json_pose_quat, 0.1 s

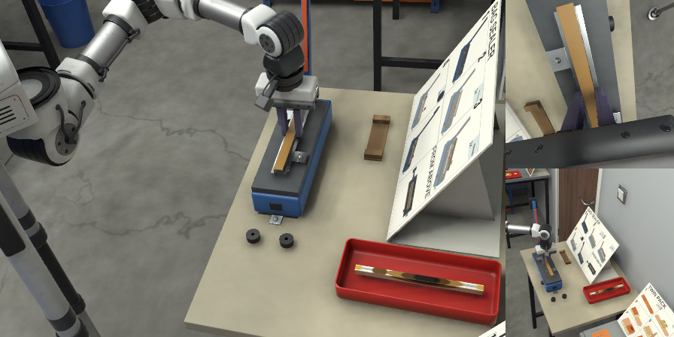R 672 -162 94, 0 1 -100, -70 72 1, 18. Base. Camera 224 -1037 941, 27 67 -69, 86 -48 -14
{"arm": {"position": [0.672, -0.162, 0.094], "rotation": [0.002, -0.375, 0.927, 0.004], "gripper": 0.018}, "base": [0.000, 0.000, 0.000]}

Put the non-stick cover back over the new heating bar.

{"arm": {"position": [0.672, -0.162, 0.088], "rotation": [0.002, -0.376, 0.927, 0.003], "gripper": 0.009}}
